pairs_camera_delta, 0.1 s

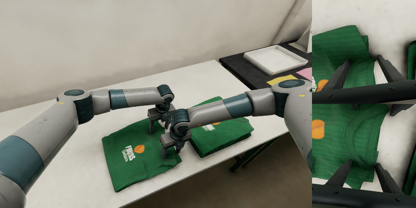R 73 240 753, -9 69 72, 91 -23 33, 70. L 17 138 847, -7 69 72, 92 -24 32, 79. Base. Head 0 48. Camera 738, 0 -67 -74

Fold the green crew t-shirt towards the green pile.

R: position x=-1 y=+3 z=+4 rotation rx=-0.2 ry=+0.1 rz=+0.0 grip=+1 | L: position x=+0 y=+4 z=+4 rotation rx=-0.3 ry=-0.5 rz=+0.3 grip=+1 | base forward=+0 left=+0 turn_left=+0.0
